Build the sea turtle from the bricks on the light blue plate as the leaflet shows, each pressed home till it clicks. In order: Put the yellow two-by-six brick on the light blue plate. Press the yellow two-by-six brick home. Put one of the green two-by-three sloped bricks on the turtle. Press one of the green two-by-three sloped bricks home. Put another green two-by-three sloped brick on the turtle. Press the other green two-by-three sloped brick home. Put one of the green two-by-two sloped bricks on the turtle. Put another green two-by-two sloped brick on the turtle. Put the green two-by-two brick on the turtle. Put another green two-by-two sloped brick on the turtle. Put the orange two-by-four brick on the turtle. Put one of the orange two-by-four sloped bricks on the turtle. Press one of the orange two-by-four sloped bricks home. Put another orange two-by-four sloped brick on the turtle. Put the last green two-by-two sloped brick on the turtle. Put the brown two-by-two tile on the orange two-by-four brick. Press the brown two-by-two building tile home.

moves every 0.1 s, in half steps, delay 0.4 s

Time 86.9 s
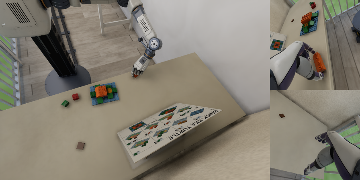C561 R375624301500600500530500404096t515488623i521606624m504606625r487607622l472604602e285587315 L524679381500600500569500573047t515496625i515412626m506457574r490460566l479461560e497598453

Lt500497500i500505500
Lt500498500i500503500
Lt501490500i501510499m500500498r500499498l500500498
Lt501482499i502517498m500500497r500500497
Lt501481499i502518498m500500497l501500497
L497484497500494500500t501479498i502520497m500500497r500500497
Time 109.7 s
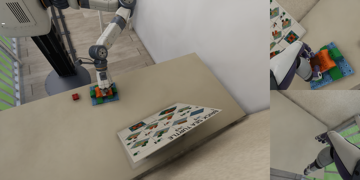C561 R375624301500600500529500404096t515488623i521606624m504606625r487607622l472604602e285587315 L473672339500600500469500595017t517477607i517435608m506455563r490458557l478458551e499604436

L500504500
hold
hold
L500500500t499499499i501504499
L500498500t500500501i500501500
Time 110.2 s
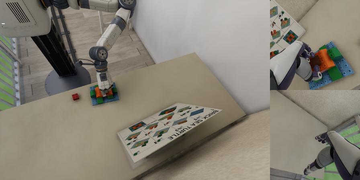C561 R375624301500600500530500404096t515488623i521606624m504606625r487607622l472604602e285587315 L473673339500600500470500595017t517477607i517435608m506455563r490458557l478458551e499604436

L500496500t500502500i500498500
L500496500t499505500i499495499
L500496500t498507500i499489499m500501503r500501502l500500501
L500494497t500503499i499491499m500500506r500500504l500501504
L502490487t500499499i499495500m500500506r500501503l500501503
L505488476m500500506r500501506l501502505
L507494469i500501500m500501505
